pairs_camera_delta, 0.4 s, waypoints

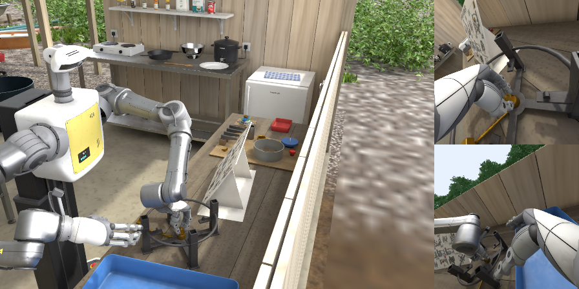R -279 231 1044, 37 10 92, 90 22 -39, 104, tips 9 -10 133, 25 112 135, 7 113 135, -11 113 131. L -134 311 1321, -3 90 45, -56 36 -75, 13, tips 16 -36 134, 26 -66 135, 7 -65 134, -11 -43 66. Base. Camera 933, 3 -89 -45

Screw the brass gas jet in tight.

R: position x=+0 y=+0 z=+0 rotation rx=+0.2 ry=+0.4 rz=+0.4 thumb thumb_x=+0 thumb_y=+0 thumb_z=+0 index index_x=+0 index_y=+0 index_z=+0 ring ring_x=+0 ring_y=+0 ring_z=+0 | L: position x=+1 y=+0 z=-1 rotation rx=-1.2 ry=+42.3 rz=+21.3 grip=-13 thumb thumb_x=+2 thumb_y=-19 thumb_z=-7 index index_x=-2 index_y=+11 index_z=-4 middle middle_x=+0 middle_y=+9 middle_z=-4 ring ring_x=+0 ring_y=-1 ring_z=-5 | base forward=+0 left=+0 turn_left=+0.0
